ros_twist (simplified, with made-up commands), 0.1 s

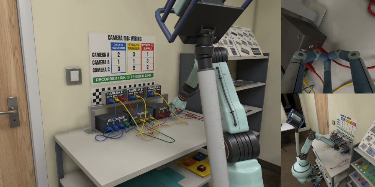R 535 -231 882, 56 -1 -83, -83 2 -56, 2, tips 0 -9 130, 8 3 134, -9 3 134. Base. Camera -403 773 1296, 77 -61 -20, -62 -79 0

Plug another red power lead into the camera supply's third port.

twist: {linear: {x: 0.012, y: -0.005, z: -0.001}, angular: {x: 0.00, y: 0.00, z: 0.00}}
gripper: {position: 0.000}
thumb: {thumb_x: 0.000, thumb_y: 0.000, thumb_z: 0.000}
index: {index_x: 0.000, index_y: 0.000, index_z: 0.000}
middle: {middle_x: 0.000, middle_y: 0.000, middle_z: 0.000}
cmd_vel: {linear: {x: 0.000, y: 0.000}, angular: {z: 0.00}}
